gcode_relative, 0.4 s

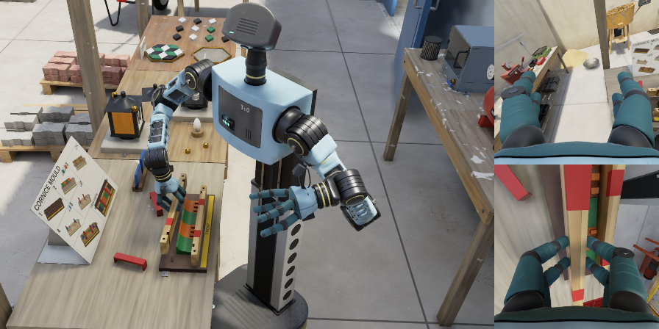R 256 -186 139, -15 16 -98, -65 73 22, 17, tips 19 -17 131, 19 16 131, -19 16 130, -19 -17 131. L 387 367 579, 82 -52 -24, -57 -75 -33, 112, tips 19 66 131, 19 -66 131, -19 -66 131, -19 66 131. Base. Camera 993 926 1368, -56 -56 -62, -73 69 3

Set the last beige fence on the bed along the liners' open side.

T1 G91 G1 X-5.3 Y-1.0 Z-7.2 A0.5 B0.3 C1.6 S2.2
